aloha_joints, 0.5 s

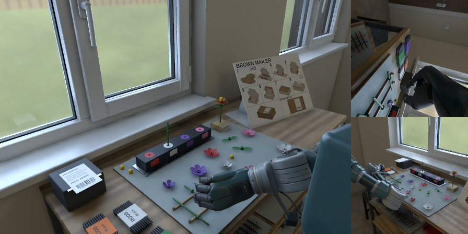R joints 53 36 -89 141 0 -57 -10, 374 106 883, 85 21 -49, -23 97 2, 5, tips 15 32 125, 16 62 125, 6 43 74, -10 40 66, -22 39 60. Torso joints 619. Base. Camera -43 375 1329, 82 -40 -42, -45 -89 -3
[0.920, 0.620, -1.550, 2.469, -0.007, -0.998, -0.177, 0.05, 0.015, 0.032, 0.125, 0.016, 0.062, 0.125, 0.006, 0.043, 0.074, -0.010, 0.040, 0.066, -0.022, 0.039, 0.060, 0.619, 0.000, 0.000, 0.000]

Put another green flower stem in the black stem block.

[0.813, 0.626, -1.624, 2.450, -0.131, -0.944, -0.200, 0.05, 0.015, 0.032, 0.125, 0.015, 0.062, 0.125, 0.006, 0.043, 0.074, -0.010, 0.040, 0.066, -0.021, 0.039, 0.060, 0.619, 0.000, 0.000, 0.000]
